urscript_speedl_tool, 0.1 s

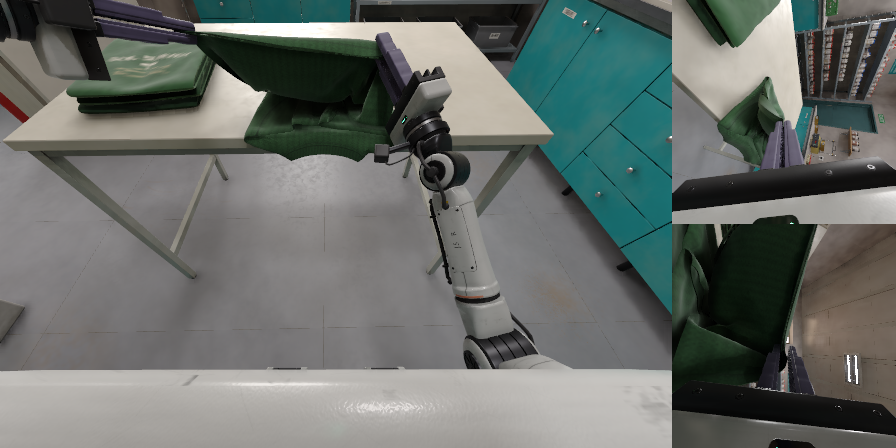R 84 177 517, -36 -37 86, 14 -93 -34, 15. L -228 133 444, 54 38 76, 7 -91 40, 3. Base. Head 0 55. Camera 1124, 0 82 57, 100 0 0

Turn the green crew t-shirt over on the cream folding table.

speedl(in_tool([-0.029, -0.011, -0.009, 0.00, 0.00, 0.00]), a=5) # right
rq_move(226) # right
speedl(in_tool([0.000, 0.000, 0.000, 0.00, 0.00, 0.00]), a=5) # left
rq_move(243) # left
set_base([0.000, 0.000, 0.00])
set_head([0.00, 0.00])
